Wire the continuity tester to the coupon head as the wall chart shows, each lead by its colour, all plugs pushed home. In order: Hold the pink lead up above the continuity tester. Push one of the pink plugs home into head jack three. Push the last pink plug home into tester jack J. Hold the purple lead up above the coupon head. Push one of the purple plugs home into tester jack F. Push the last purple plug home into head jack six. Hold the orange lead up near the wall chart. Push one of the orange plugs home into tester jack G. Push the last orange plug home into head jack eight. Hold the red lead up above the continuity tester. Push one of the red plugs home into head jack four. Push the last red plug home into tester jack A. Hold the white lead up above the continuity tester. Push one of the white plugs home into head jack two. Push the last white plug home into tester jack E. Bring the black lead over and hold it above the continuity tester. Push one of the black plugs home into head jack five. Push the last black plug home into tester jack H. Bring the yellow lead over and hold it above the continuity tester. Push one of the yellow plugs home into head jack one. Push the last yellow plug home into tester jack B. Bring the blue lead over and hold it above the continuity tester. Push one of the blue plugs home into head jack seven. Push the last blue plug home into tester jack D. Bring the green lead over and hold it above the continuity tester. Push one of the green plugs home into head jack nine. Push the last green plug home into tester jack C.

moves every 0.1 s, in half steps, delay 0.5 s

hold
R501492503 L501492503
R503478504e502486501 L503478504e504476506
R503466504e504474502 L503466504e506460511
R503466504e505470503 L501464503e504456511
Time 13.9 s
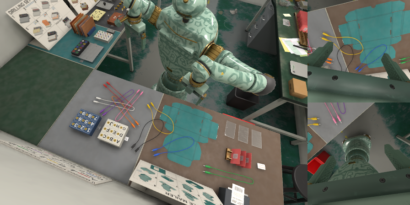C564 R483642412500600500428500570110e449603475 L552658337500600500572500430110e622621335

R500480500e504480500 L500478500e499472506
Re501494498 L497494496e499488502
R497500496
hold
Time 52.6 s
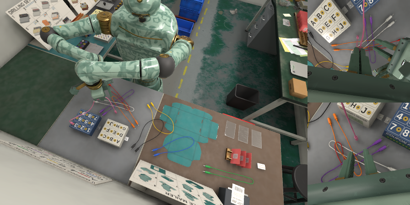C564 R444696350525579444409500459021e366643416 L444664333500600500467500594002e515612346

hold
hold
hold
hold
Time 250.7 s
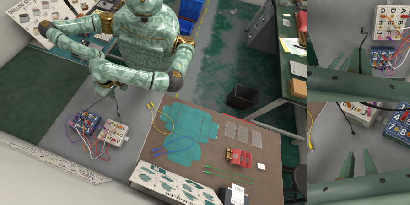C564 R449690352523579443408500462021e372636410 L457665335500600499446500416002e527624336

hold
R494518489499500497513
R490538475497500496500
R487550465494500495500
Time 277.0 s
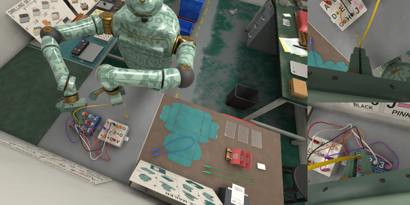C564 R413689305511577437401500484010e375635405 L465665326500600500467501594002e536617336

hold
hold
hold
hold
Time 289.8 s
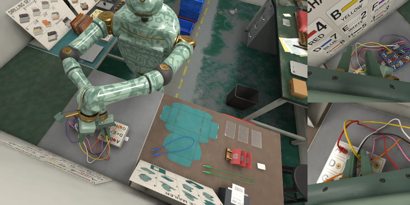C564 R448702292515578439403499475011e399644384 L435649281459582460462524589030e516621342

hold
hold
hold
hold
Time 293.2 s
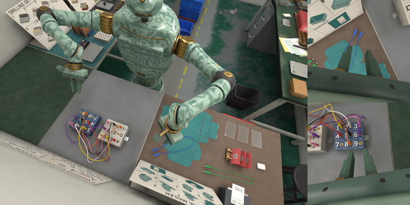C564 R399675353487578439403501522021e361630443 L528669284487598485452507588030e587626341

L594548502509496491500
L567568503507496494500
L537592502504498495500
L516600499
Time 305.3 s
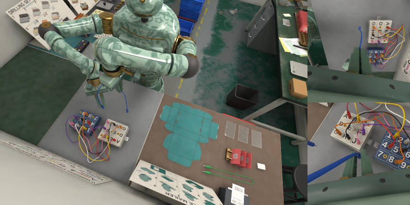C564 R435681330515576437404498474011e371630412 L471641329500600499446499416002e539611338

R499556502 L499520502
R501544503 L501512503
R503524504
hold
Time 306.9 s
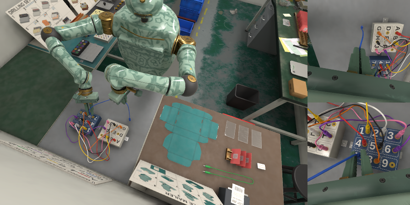C564 R420698324504578437400499492011e371640412 L472664329500600500446500416002e542626333

hold
hold
hold
hold
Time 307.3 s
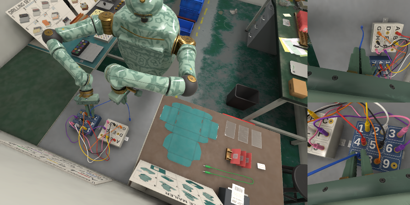C564 R420702324504578437400499492011e371641412 L472664329500600500446500416002e542626333

R500504500
R500508500
R500514500
R500518500
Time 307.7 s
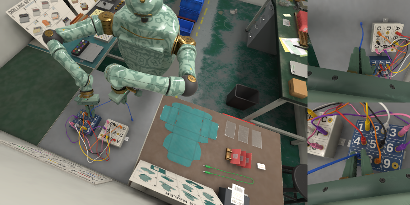C564 R420703324504578437400499492011e371642412 L472664329500600500446500416002e542626333

R500522500
R500524500
R500518500
hold
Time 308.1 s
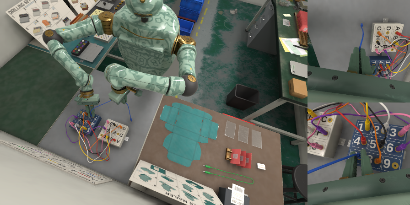C564 R420703324504577437400499492011e371642412 L472664329500600500446500416002e542626333

hold
hold
R500510500
R500504500
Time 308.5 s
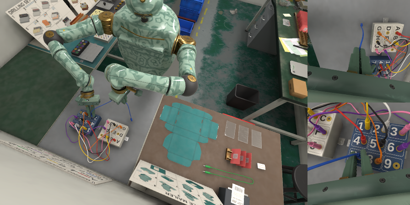C564 R420704324504577436400499492011e371643412 L472664329500600500446500416002e542626333

R500500500
R500496500
R500494500
hold
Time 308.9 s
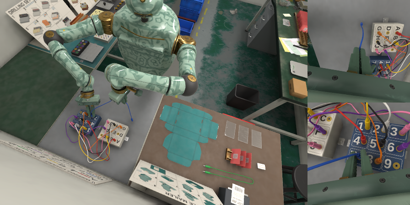C564 R420704324504577436400499492011e371643412 L472664329500600500446500416002e542626333

hold
R499494502497500501510
hold
hold
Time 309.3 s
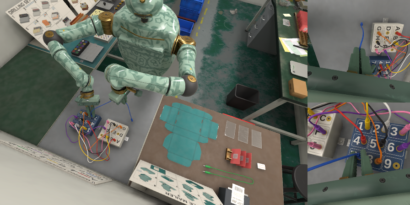C564 R420704324504578437400499492011e371643411 L472664329500600500446500416002e542626333

hold
R501492507
R500476518
R497456534
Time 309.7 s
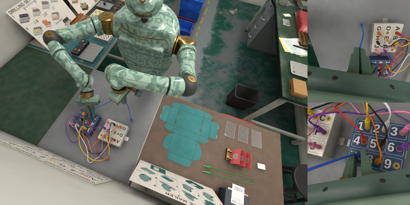C564 R420704324504577437400499492021e371643412 L472664329500600500446500416002e542626333

R497436549
R503430561501500498500
R511434571503496499500
R530450578503490499500
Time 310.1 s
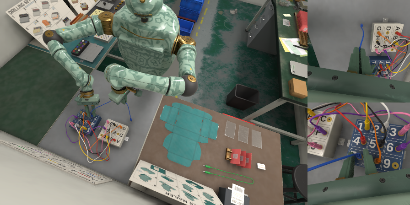C564 R420702325504577437400499492021e370641413 L472664329500600500446500416002e542626333

R555472581503484499500
R573490571502480501500
R584498552502478501500
R591508527503480499500e521490446
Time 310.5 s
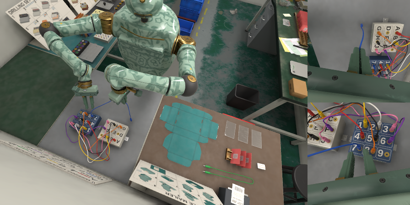C564 R419689336505577437400499492021e365634424 L472664329500600500446500416002e542626333

R596516498503482499500e539494417
R600520476501482498500e554498404
R602522466501484498500e561508403
R596526465500486500500
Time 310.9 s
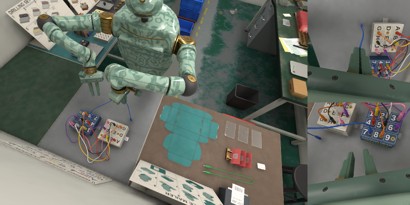C564 R431684352512578438402499480021e365632425 L472664329500600500446500416002e542626333

R583530464500488500500
R562532467501490498500
R536532475
R516522485498498499500
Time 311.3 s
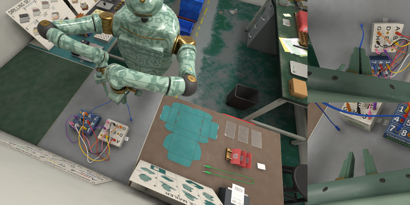C564 R455688350521579442406500465021e376631405 L472664329500600500446500416002e542626333

R503510493
hold
hold
hold
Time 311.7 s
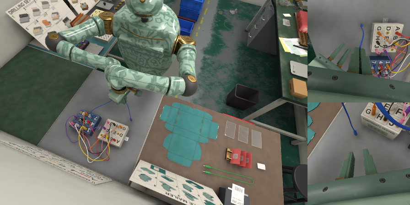C564 R469695343525579444409500459021e387636393 L472664329500600500446500416002e542626333

R506518487498500499513
R514536469497500496500
R519550454495500496500
R520554448494500495500
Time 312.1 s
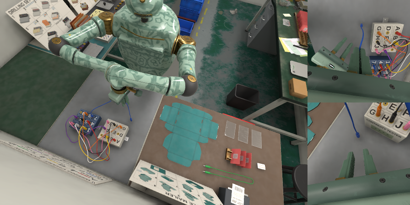C564 R469696342525579444409500459021e387637392 L472664329500600500446500416002e542626333

R521546450494500495500
R520532457
R519520460
R515514467
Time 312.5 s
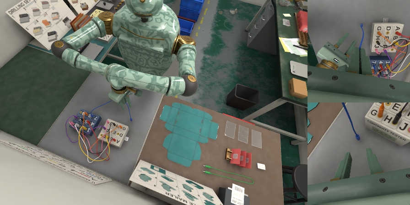C564 R472703335527577442409501459034e390643390 L472664329500600500446500416002e542626333

R509506480
hold
hold
hold
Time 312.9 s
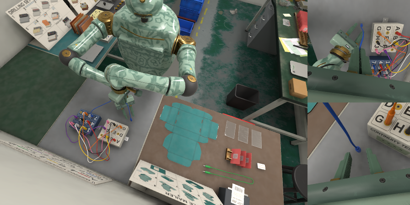C564 R477712324529575441409502459034e396650386 L472664329500600500446500416002e542626333

R499500502500500500466
hold
hold
hold
hold
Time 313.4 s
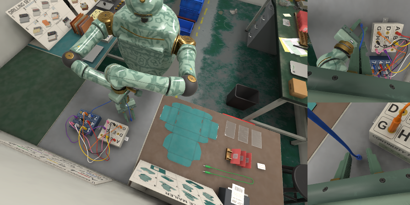C564 R478712323529575440409502459034e398651385 L472664329500600500446500416002e542626333

hold
R500474500 L506486483498500504500
R497446496500502500500 L505468460496500509500
R494420493502508501500 L482452439492498516500
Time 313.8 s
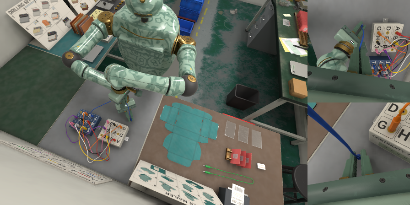C564 R478712323529575440409502459010e398651385 L472664329500600500446500416002e542626333

R492406489503512504500 L456448424488500521500
R487402485503512504500 L443456409485500526500
R485406480503514504500 L441474400483500532500
R479424466504514502500 L449506388481500535500
R467446452503514504500 L454528381481500535500
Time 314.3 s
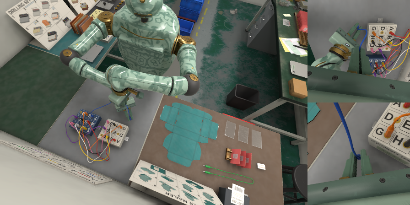C564 R477702322527575440408502461010e397644385 L471658321494600497446494416002e543623333

R456468433501514503500 L446536389482498534500
R450488423501516503500e516508490 L436532406483498532500
R452506429501514503500 L436524428485498526500
R460524444501510503500 L445520448489498519500
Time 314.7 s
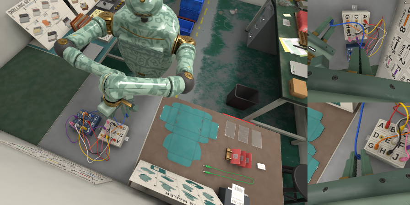C564 R473683317519577440404501471010e399630385 L460653299473595487449474418002e537625334

R476544467499506502500 L460514468492500512500
R491562487 L471512482495500506500
R499562497 L472518498
R501550503500500500500 L472524509
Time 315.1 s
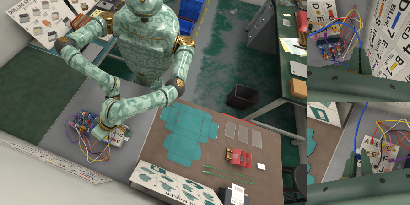C564 R462680300511579440402500482010e402630383 L446661277452585476458454422002e527634335

R500528504 L481516509
R501508503
hold
hold
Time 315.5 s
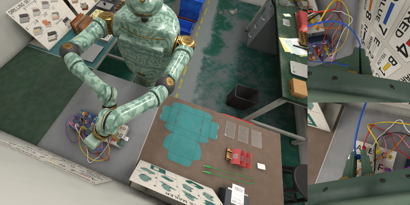C564 R460691297509579439401499484010e404637381 L440664273449582474460450423002e518635338

R505508504
R507516508
R507518508
R505516504
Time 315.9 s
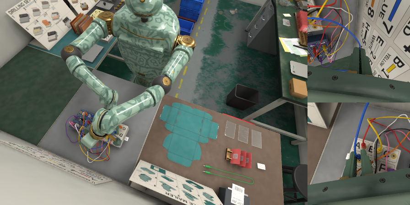C564 R460695297509579440401499484010e404639381 L438666274449582474460450423002e516636339

R501514503
R499514502
hold
R500506500502500501500
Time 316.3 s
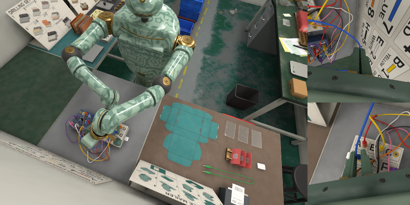C564 R461698298509579440401499484010e404641381 L438666274449582474460450423002e516636339

L500500500
hold
hold
R500504500 L499498502500500500528
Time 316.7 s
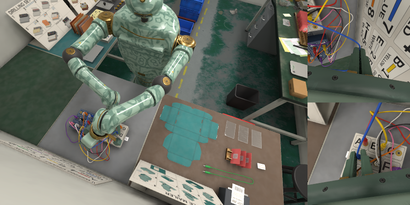C564 R461700298509579439401499484010e404642381 L438666274449582474460450423002e516636339

R500510500
R500514500
R500518500
R500522500
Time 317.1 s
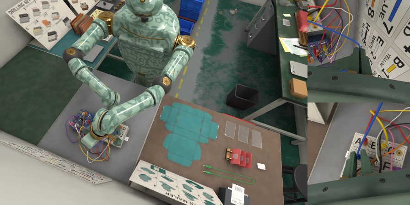C564 R461700298509579440401499484010e405642381 L438667274449582474460450423002e516636339

R500524500 L503498499
L508486502
L514472504
L516462508
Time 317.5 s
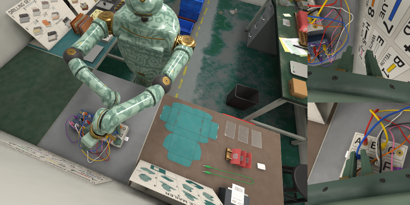C564 R461701298509579439401499484010e405643381 L438666275449582474460450423030e516636339

L518458508
R500510500 L518462508
R500504500 L514466507
R500498500 L507478503
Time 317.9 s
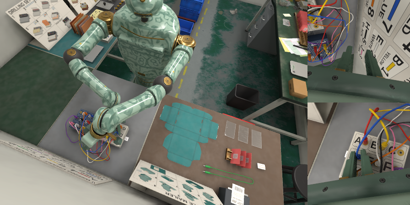C564 R461702298509579439401499484011e405644381 L439663275449582474460450423030e518635338

R502494501 L504492502
hold
hold
hold
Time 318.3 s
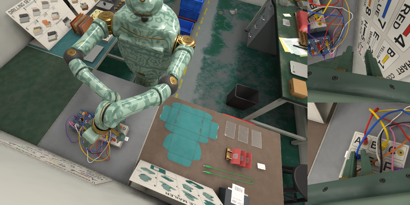C564 R461702298509579440401499484011e405643381 L443654277449582473460450423030e523632336

hold
R501494503498500499510
hold
R499496502500500500500
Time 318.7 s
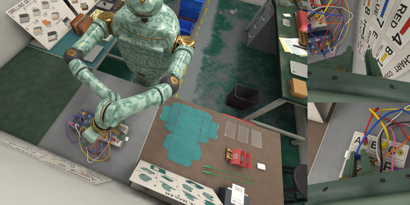C564 R461702298509580440401499484011e405643381 L443654277449582474460450423030e524631336

hold
R500496504 L506500501
R500480515 L527502499502498496500
R497458530 L554506494503496493500
R492438549 L584512491507494490500
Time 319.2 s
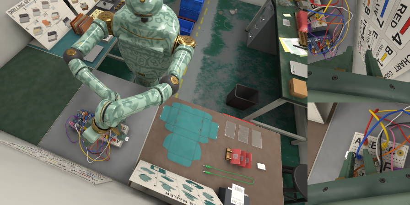C564 R461701298509579440401499484020e405643381 L443654277449582474460450423030e524631336

R486428564 L607520488510494489500
R465438574501506498500 L619522487510492487500
R444456578501510498500e433470553 L621524486511492485500
R421472574500514500500e430484560 L620524488511492485500
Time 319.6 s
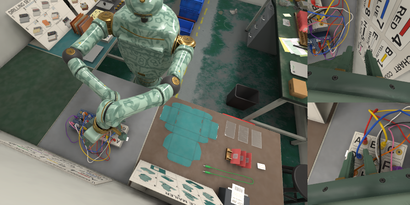C564 R461698300509579440401499484021e402639382 L447655277451583474460452422030e528632334

R405480571502518501500 L621524486511492485500
R402484569502520501500 L621522486509492485500
R401486571501522498500 L623520487509492485500
R399486570500522500500 L622522489511492485500
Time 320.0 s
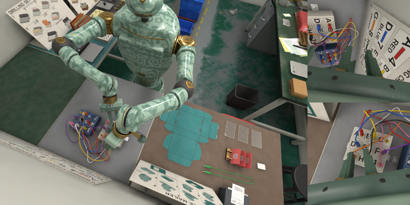C564 R454684316508579439401500488021e390630391 L473660273461589477461461416030e546633331

R400484568502520501500 L621522486510492487500
R400484568502520501500 L621522486510492487500
R402486569502520501500 L621522486511492485500
R404486568502520501500 L619522487509492485500
